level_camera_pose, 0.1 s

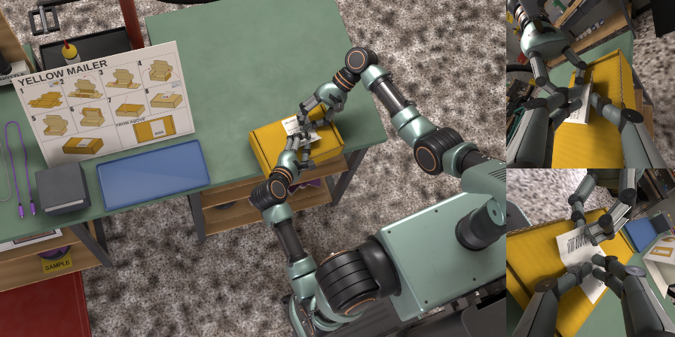R 207 1661 724, -56 65 -51, -81 -54 21, 0, tips 0 -6 143, 12 10 147, -12 10 147. L 204 1654 662, 46 46 76, 38 67 -64, 8, tips 0 6 146, 12 -20 145, -12 -20 148. Base. Camera 2583, 3 94 34, 100 -4 0
R552915431444565449419446521000t500500500i500500500m500500500 L551914416546546576538567436008t500500500i500500500m500500500 B500500500

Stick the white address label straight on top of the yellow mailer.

R552920431444566449418447521032t500467508 L551914415547546576539566436008t500499499i500499500m500500499
